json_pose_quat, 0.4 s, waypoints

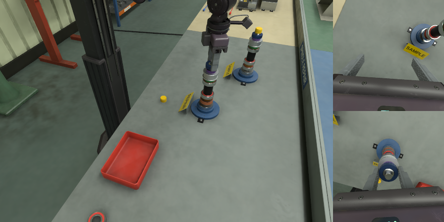R 466 -40 1047, 0 0 -100, 55 -83 0, 42. L 380 365 1020, 30 17 -94, 50 -87 0, 110. Base. Camera 648 -691 1477, -35 61 -71, 88 48 -1
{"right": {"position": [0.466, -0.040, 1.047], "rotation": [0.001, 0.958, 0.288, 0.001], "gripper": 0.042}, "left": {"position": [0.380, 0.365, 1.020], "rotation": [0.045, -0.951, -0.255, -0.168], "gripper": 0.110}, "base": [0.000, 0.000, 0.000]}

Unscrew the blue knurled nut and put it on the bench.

{"right": {"position": [0.466, -0.041, 1.051], "rotation": [0.000, 0.741, 0.672, 0.001], "gripper": 0.032}, "left": {"position": [0.379, 0.365, 1.021]}}
